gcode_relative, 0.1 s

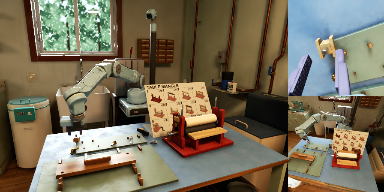R 534 -449 64, -27 4 -96, 15 99 0, 41. Base. Camera 1430 -445 454, -91 34 -23, 34 94 1

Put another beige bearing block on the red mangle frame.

G91 G1 X-1.3 Y0.4 Z-5.9
